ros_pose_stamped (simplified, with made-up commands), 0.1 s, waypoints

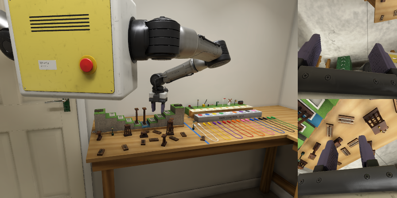R 472 -179 145, 0 0 -100, -18 -98 0, 43. L 302 410 602, 0 0 -100, 0 -100 0, 94. Base. Camera -502 -285 444, 96 16 -24, 16 -99 0
right_pose: {position: {x: 0.4721, y: -0.1788, z: 0.1449}, orientation: {x: 0.996, y: -0.088, z: 0.000, w: 0.001}}
right_gripper: {position: 0.0429}
left_pose: {position: {x: 0.3022, y: 0.4096, z: 0.6024}, orientation: {x: 1.000, y: 0.000, z: 0.000, w: 0.001}}
left_gripper: {position: 0.0940}
base: {forward: 0.0000, left: 0.0000, turn_left: 0.000}

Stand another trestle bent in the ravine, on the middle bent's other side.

right_pose: {position: {x: 0.4562, y: -0.2179, z: 0.1369}, orientation: {x: 0.999, y: 0.051, z: 0.000, w: 0.001}}
left_pose: {position: {x: 0.3022, y: 0.4096, z: 0.6023}, orientation: {x: 1.000, y: 0.000, z: 0.000, w: 0.000}}
base: {forward: 0.0000, left: -0.0003, turn_left: 0.001}
